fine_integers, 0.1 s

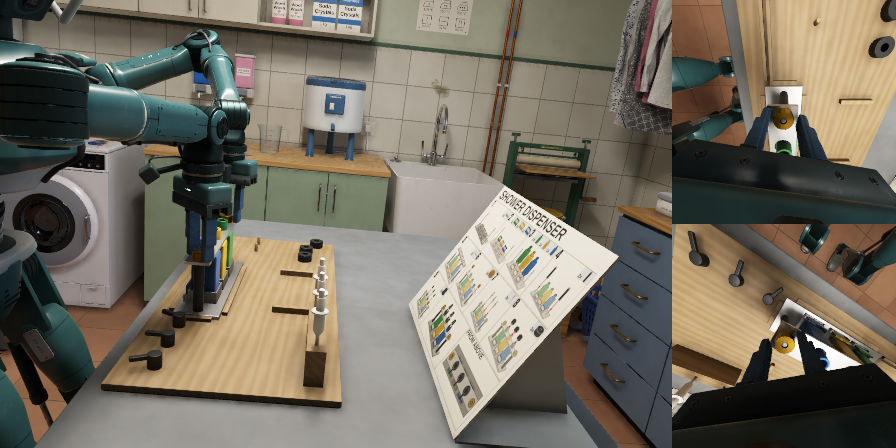R 410 -129 129, 1 0 -100, -68 73 -1, 36. L 411 116 129, 0 -1 -100, 97 -23 0, 36. Base. Camera 590 -981 426, 5 96 -26, 99 -2 10
41019,-12873,12928,-11436,29185,-53,3609,41126,11571,12877,24591,19439,-67,3601,0,0,0

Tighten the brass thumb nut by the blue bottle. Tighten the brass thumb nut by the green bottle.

41044,-12872,12912,-11499,29164,-64,3609,41102,11551,12898,24552,19489,-77,3601,0,14,0
